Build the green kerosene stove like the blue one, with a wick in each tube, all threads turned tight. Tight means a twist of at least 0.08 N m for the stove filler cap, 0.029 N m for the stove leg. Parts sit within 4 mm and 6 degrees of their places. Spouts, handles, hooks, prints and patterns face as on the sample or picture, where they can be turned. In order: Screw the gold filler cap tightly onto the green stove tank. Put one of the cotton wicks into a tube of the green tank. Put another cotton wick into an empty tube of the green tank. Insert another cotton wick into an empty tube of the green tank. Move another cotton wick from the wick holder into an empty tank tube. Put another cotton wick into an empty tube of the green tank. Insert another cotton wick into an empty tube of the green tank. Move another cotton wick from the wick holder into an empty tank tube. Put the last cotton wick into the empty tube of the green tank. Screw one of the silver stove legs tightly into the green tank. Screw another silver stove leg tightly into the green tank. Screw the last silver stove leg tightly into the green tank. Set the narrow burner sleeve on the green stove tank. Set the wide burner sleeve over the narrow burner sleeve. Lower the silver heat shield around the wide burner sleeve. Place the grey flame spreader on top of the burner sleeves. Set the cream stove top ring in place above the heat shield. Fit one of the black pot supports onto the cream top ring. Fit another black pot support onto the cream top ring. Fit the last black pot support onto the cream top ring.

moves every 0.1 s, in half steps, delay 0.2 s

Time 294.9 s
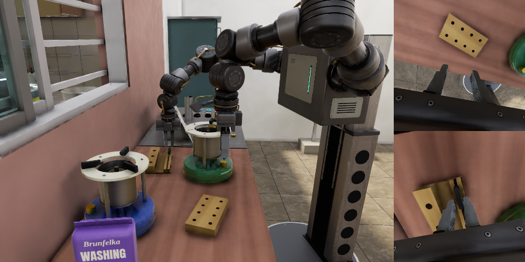C519 R466625562500600500600500502017e509527596 L518583439500600500505500600044e563493402

R500514500
R497526500
R499532501
R500528500
R500520500
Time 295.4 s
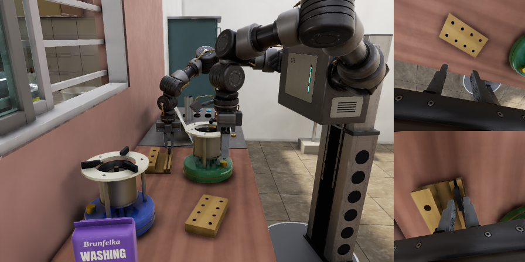C519 R465628562500600500600500503017e508529595 L518583439500600500505500600044e563493402

R501510499499498501483
R500502500
R500500500500500500500
hold
R500496500
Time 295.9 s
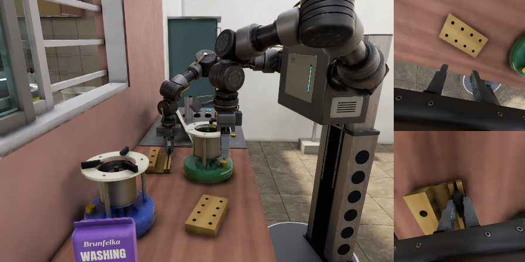C519 R465632562500600500600500503011e508532595 L518583439500600500505500600044e563493402

R500480500
R500458500500498500500
R500432500500490500500
R501412501500480500500
R503398497500472500500
